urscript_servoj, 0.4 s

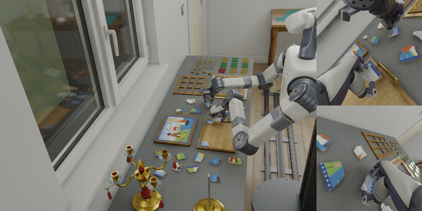R joints 23 34 -32 100 4 -98 82, 544 -329 18, 0 0 -100, 55 -83 0, 41, tips 15 9 117, 15 85 117, 6 44 74, -10 40 66, -21 39 60. L joints 40 5 -72 99 8 -86 59, 461 -117 39, 0 0 -100, -96 29 -1, 28, tips 18 -18 107, 17 -76 108, 6 -45 63, -10 -43 56, -22 -42 51. Torso joints 664. Base. Camera 313 1415 1126, 27 -81 -53, -96 -26 -9
servoj([0.4033, 0.5996, -0.5522, 1.7401, 0.0693, -1.7049, 1.4355]) # right
rq_move(147) # right
set_thumb([0.015, 0.009, 0.117]) # right
set_index([0.015, 0.085, 0.117]) # right
set_middle([0.006, 0.044, 0.074]) # right
set_ring([-0.010, 0.040, 0.066]) # right
set_little([-0.021, 0.039, 0.060]) # right
servoj([0.6922, 0.0798, -1.2565, 1.7265, 0.1381, -1.5001, 1.0298]) # left
rq_move(182) # left
set_thumb([0.018, -0.018, 0.107]) # left
set_index([0.017, -0.076, 0.108]) # left
set_middle([0.006, -0.045, 0.063]) # left
set_ring([-0.010, -0.043, 0.056]) # left
set_little([-0.022, -0.042, 0.051]) # left
set_torso([0.664])
set_base([0.000, 0.000, 0.0000])

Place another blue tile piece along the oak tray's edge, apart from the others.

servoj([0.3921, 0.6074, -0.5497, 1.7431, 0.0716, -1.6907, 1.4320]) # right
rq_move(148) # right
set_little([-0.021, 0.039, 0.059]) # right
servoj([0.6763, 0.0839, -1.2588, 1.7059, 0.1357, -1.4697, 1.0306]) # left
rq_move(221) # left
set_thumb([0.018, -0.030, 0.104]) # left
set_index([0.019, -0.064, 0.104]) # left
set_ring([-0.011, -0.042, 0.056]) # left
set_base([0.000, 0.000, -0.0002])
